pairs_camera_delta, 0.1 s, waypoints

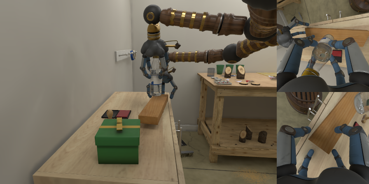R 141 24 1113, -14 94 -32, -96 -5 27, 112, tips 0 -66 179, 66 0 179, 0 65 179, -66 0 179. L 90 -98 912, 10 84 53, 49 42 -76, 58, tips 0 39 179, 38 0 178, 0 -38 178, -40 0 179. Camera 370, -2 -97 -25

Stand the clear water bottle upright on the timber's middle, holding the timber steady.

R: position x=+0 y=+0 z=+1 grip=-29 thumb thumb_x=+0 thumb_y=+16 thumb_z=+0 index index_x=-15 index_y=+0 index_z=+0 middle middle_x=+0 middle_y=-15 middle_z=+0 ring ring_x=+15 ring_y=+0 ring_z=+0 | L: position x=+0 y=+15 z=+4 rotation rx=+0.0 ry=-0.1 rz=+0.0 grip=-15 thumb thumb_x=+0 thumb_y=-13 thumb_z=-5 index index_x=-17 index_y=+0 index_z=-7 middle middle_x=-1 middle_y=+15 middle_z=-5 ring ring_x=+19 ring_y=+1 ring_z=-8
